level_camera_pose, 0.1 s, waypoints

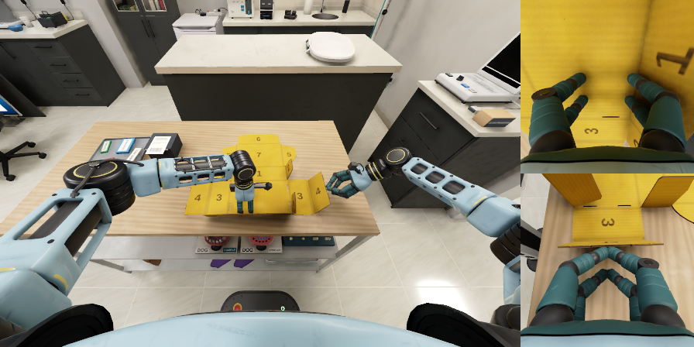R 269 561 366, -69 72 2, 1 -2 100, 0, tips 18 -4 129, 19 6 130, -19 5 131, -19 -5 131. L -54 604 331, 0 100 0, 1 0 -100, 54, tips 19 34 131, 19 -36 131, -19 -38 132, -19 35 131. Base. Head 0 52. Camera 621, 0 79 62, 100 0 0
R567640341431572502501498600000t500500500i500500500m500500500r500500500 L487651333500600500501500400054t500500500i500500500m500500500r500500500 B500500500 E500500

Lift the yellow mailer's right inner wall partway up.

R559643343434575500500500600000t500514493i500478488m500478487r500522487 L487654333500600501499501400052t501502500i500504499r500500501 B500500501 E500499
